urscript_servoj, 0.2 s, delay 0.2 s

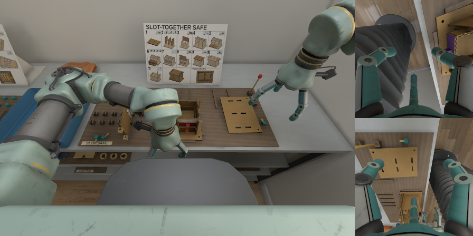R joints 102 64 -90 115 -122 120 41, 423 -335 198, 0 0 -100, -86 50 0, 134, tips 0 -75 147, 65 37 147, -65 37 147. L joints 79 17 -87 135 -138 121 87, 293 36 86, -2 1 -100, 98 19 -2, 85, tips 0 51 147, 43 -25 146, -44 -25 146. Torso joints 376. Base. Head 0 54. Camera 98 -2 560, 58 0 -82, 0 -100 0
servoj([1.7753, 1.1154, -1.5761, 2.0103, -2.1281, 2.0882, 0.7219]) # right
rq_move(15) # right
set_thumb([0.000, -0.075, 0.147]) # right
set_index([0.065, 0.037, 0.147]) # right
set_middle([-0.065, 0.037, 0.147]) # right
servoj([1.3730, 0.2948, -1.5144, 2.3503, -2.4092, 2.1088, 1.5120]) # left
rq_move(102) # left
set_thumb([0.000, 0.051, 0.147]) # left
set_index([0.043, -0.025, 0.146]) # left
set_middle([-0.044, -0.025, 0.146]) # left
set_torso([0.376])
set_base([0.000, 0.000, 0.0000])
set_head([-0.0008, 0.9510])

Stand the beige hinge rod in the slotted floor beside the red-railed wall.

servoj([1.7745, 1.1151, -1.5761, 2.0103, -2.1284, 2.0875, 0.7224]) # right
set_thumb([0.000, -0.076, 0.146]) # right
set_index([0.065, 0.038, 0.147]) # right
servoj([1.3826, 0.2971, -1.5326, 2.3861, -2.4153, 2.0805, 1.3656]) # left
rq_move(80) # left
set_thumb([0.000, 0.059, 0.147]) # left
set_index([0.051, -0.030, 0.146]) # left
set_middle([-0.051, -0.029, 0.146]) # left
set_base([0.000, 0.000, -0.0003])
